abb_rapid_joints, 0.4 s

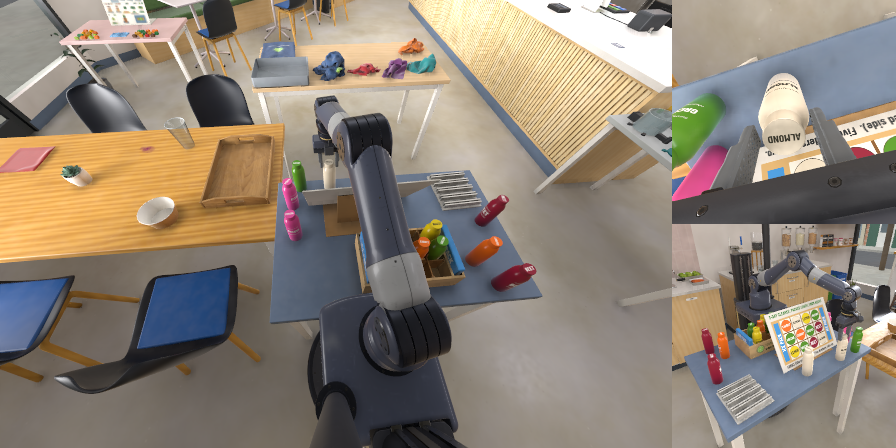R joints -9 67 37 0 76 10, 695 100 981, 0 0 -100, -2 -100 0, 51. Torso joints 590. Base. Head -6 57. Camera 11 146 1602, 54 -6 -84, -11 -99 0
MoveAbsJ [-8.9,67.0,37.0,-0.2,76.1,10.0], vmax, fine, tool0;
g_MoveTo 50.6;
Set_torso [589.8];
Set_base [0.0,0.0,0.0];
Set_head [-6.2,57.2];

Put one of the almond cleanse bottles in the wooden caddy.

MoveAbsJ [-9.0,67.1,36.7,-0.2,76.4,10.1], vmax, fine, tool0;
g_MoveTo 0.8;
Set_base [0.0,-0.1,0.0];
